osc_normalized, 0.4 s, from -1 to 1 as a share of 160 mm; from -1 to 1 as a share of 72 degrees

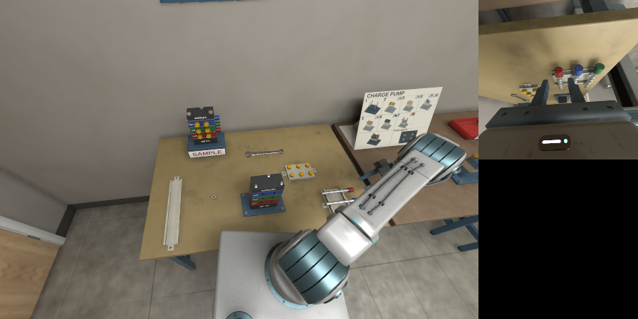R 425 -393 76, -10 63 -77, -99 -16 0, 38. Base. Camera -3 153 808, 59 2 -80, 3 -100 0

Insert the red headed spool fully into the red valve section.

[-0.015, 0.061, -0.089, 0.000, 0.000, 0.000, 0.31, 0.000, 0.000, 0.000]
